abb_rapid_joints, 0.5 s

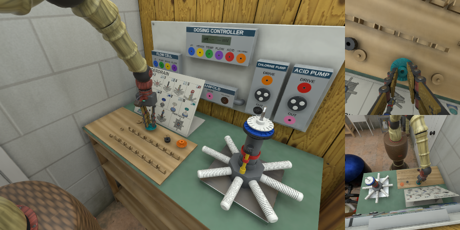R joints -8 37 34 71 -1 37 1, 679 93 49, 1 -1 -100, -14 99 -1, 22. Torso joints 289. Base. Camera 113 -348 571, 73 39 -56, 45 -89 -3
MoveAbsJ [-8.4,37.2,33.8,71.1,-1.0,37.0,1.4], vmax, fine, tool0;
g_MoveTo 21.7;
Set_torso [289.2];
Set_base [0.0,0.0,0.0];

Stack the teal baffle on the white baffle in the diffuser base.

MoveAbsJ [-1.4,27.6,33.3,77.7,-0.5,40.9,1.3], vmax, fine, tool0;
g_MoveTo 13.8;
